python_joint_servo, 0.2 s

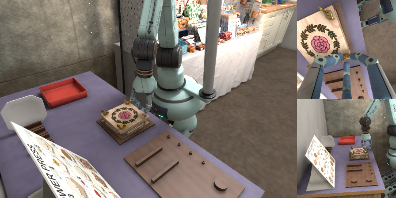R joints -29 -6 133 -9 43 -96, 257 145 87, 1 0 -100, -67 75 -1, 19, tips 0 -18 146, 16 9 146, -13 9 146. Torso joints 149. Base. Camera 690 650 560, -56 -62 -54, -75 66 1
arm.servo_j([-0.514, -0.104, 2.324, -0.153, 0.749, -1.681])
arm.gripper.move(0.019)
arm.move_thumb(0.000, -0.018, 0.146)
arm.move_index(0.016, 0.009, 0.146)
arm.move_middle(-0.013, 0.009, 0.146)
torso.move(0.149)
base.move(0.000, 0.000, 0.000)

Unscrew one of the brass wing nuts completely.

arm.servo_j([-0.516, -0.103, 2.319, -0.153, 0.758, -1.205])
arm.move_middle(-0.015, 0.009, 0.147)
